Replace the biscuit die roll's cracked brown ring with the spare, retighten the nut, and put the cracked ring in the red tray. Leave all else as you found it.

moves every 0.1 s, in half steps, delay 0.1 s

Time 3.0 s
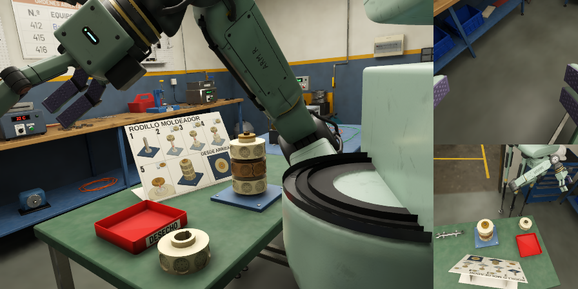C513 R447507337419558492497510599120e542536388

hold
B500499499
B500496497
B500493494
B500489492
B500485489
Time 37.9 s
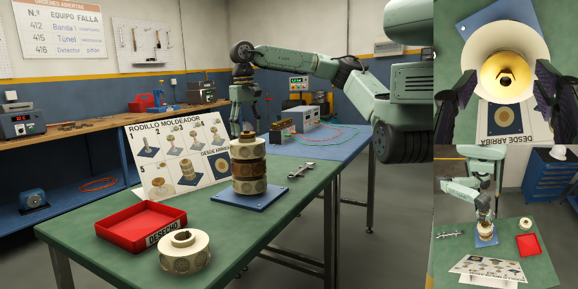C513 R524545498500600500406500466067e611505504

R500500500500618500500e500500500
R500498500500618500500e501502501
R500500500499618501500e498508504
R500500500500618500500e500504503
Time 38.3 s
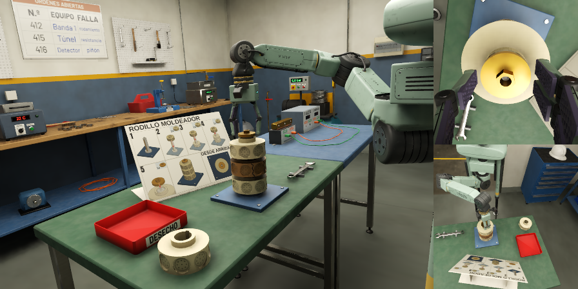C513 R524545498500600500411500546067e612504504

R500500500500616500500e500500500
R499500499500616500500e501498499
R500500500500618500500e503496497
R500500500500616500500e500506503
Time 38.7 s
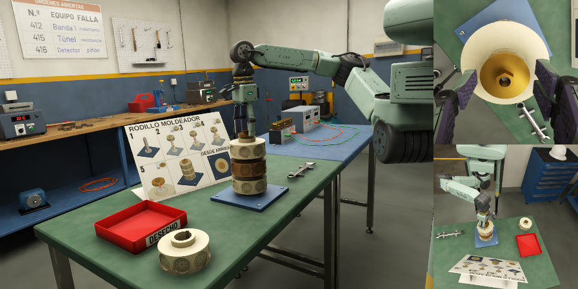C513 R524545498500600500476500597067e612504504

R500500500500616500500e500500500
R500500500500604500483e498510504
R500500500500524500500
R500500500500440500500
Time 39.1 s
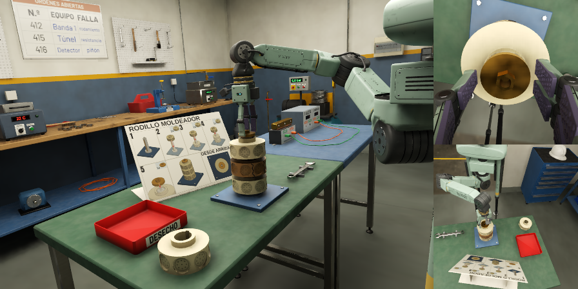C513 R524545498500600500552500585067e612504504

R499500501500392500500
R500500500500382500500
R501500501500380500500e494520508
R501500501500380500500e497512506
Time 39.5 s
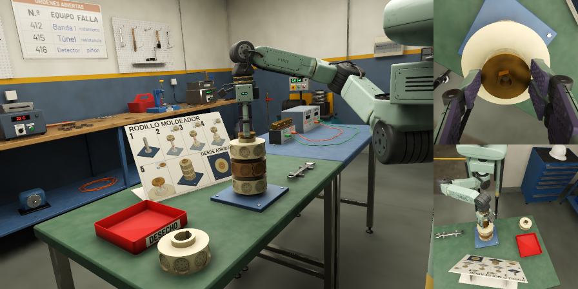C513 R524545498500600500497500600056e609512507

R501500501500382500490e503498500
R501500501500384500500e499504501
R500500503500384500500e503494497
R500500503500380500500e500502500
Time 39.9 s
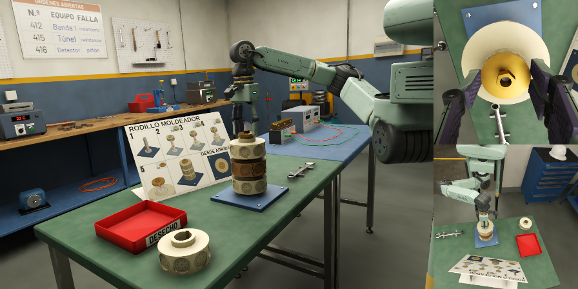C513 R524545498500600500424500565056e609513508

R500500503500382500500e503494497
R500500503500384500500e499504501
R500502503501384501500e503498500
R500502503501382501500e500506503
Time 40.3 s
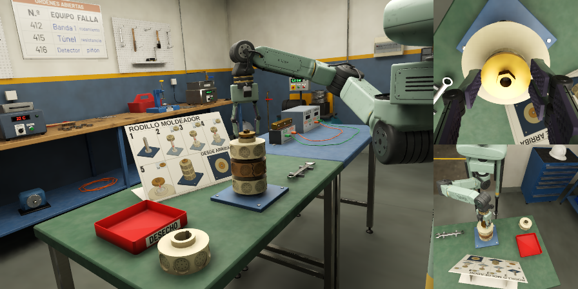C513 R524545498500600500401500487056e609513508

R500502503501384501500e503494497
R499502501500382500500e499504501
R499502501500384500500
R499500501500390500500e497506503
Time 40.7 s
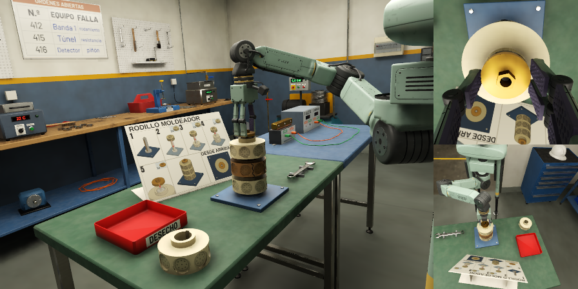C513 R524545498500600500443500418056e609513508

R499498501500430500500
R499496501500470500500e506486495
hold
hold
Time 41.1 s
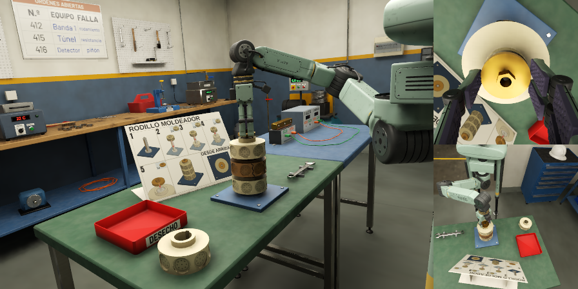C513 R524544498500600500492500400056e608514508

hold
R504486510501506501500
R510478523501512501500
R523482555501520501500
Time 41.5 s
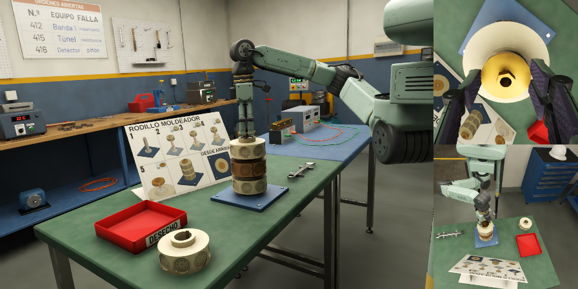C513 R524543499500600500490500400056e609513508

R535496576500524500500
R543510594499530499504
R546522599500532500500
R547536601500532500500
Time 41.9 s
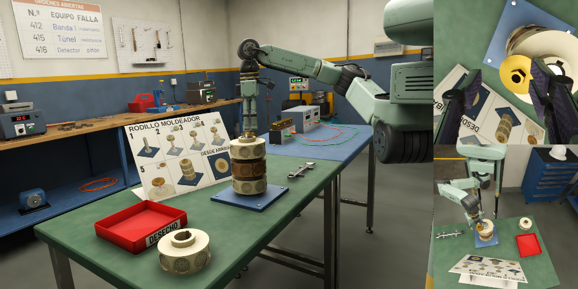C513 R532543515500600499472499404056e615513508

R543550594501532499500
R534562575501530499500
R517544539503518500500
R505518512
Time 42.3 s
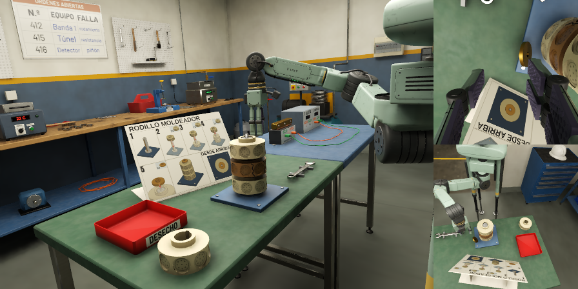C513 R540553532500600499453499412050e622519509

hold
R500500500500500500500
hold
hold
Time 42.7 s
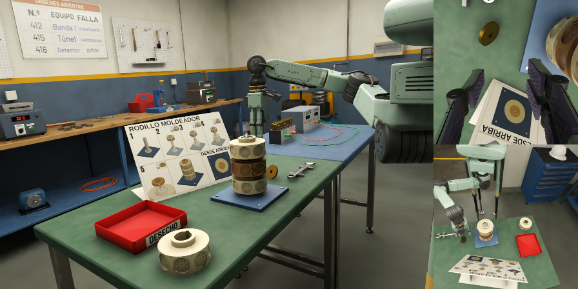C513 R540554533500600500452500412050e623520509

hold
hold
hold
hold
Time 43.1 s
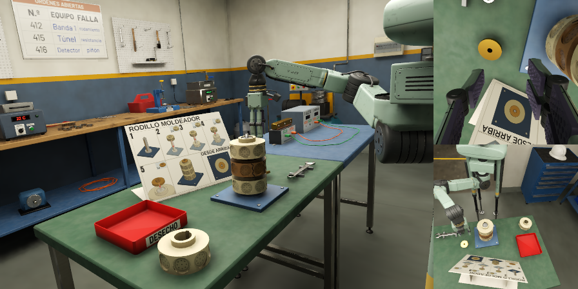C513 R540554533500600500452500412050e623520509

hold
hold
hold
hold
